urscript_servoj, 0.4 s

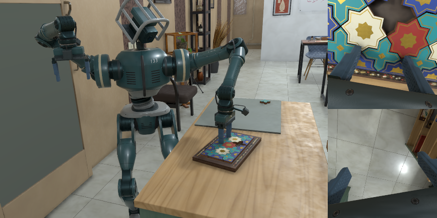R joints -25 135 46 93 -49 98 -147, 412 -290 1154, 0 0 -100, 0 100 0, 110. L joints -57 129 33 100 -73 58 82, 456 337 839, 1 0 -100, 74 -67 1, 68. Torso joints 329. Base. Camera 1574 -29 1384, -94 8 -32, 10 99 -5
servoj([-0.4312, 2.3477, 0.8090, 1.6230, -0.8599, 1.7176, -2.5597]) # right
rq_move(0) # right
servoj([-0.9918, 2.2498, 0.5688, 1.7447, -1.2667, 1.0082, 1.4243]) # left
rq_move(97) # left
set_torso([0.329])
set_base([0.000, 0.000, 0.0000])

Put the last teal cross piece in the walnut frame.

servoj([-0.4297, 2.3479, 0.8095, 1.6245, -0.8594, 1.7178, -2.5580]) # right
servoj([-0.9069, 2.1943, 0.5400, 1.7942, -1.2759, 1.0537, 1.4135]) # left
